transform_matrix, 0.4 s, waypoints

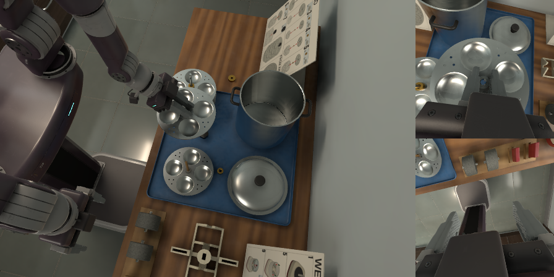R 333 -196 341, 0 0 -100, 0 -100 0, 94. L 449 177 247, 68 2 -73, 4 -100 0, 20. Base. Camera 606 -194 971, -10 37 -92, 97 24 0
right matrix: 1.000 0.000 -0.003 0.333 0.000 -1.000 0.001 -0.196 -0.003 -0.001 -1.000 0.341; gripper: 0.094
left matrix: 0.733 0.037 0.679 0.449 0.029 -0.999 0.023 0.177 0.680 0.002 -0.733 0.247; gripper: 0.020
base: 0.000 0.000 0.000

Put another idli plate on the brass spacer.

right matrix: 1.000 0.000 -0.002 0.333 0.000 -1.000 -0.001 -0.196 -0.002 0.001 -1.000 0.341
left matrix: 0.634 0.502 0.589 0.418 0.367 -0.865 0.342 0.326 0.681 -0.001 -0.732 0.242; gripper: 0.000
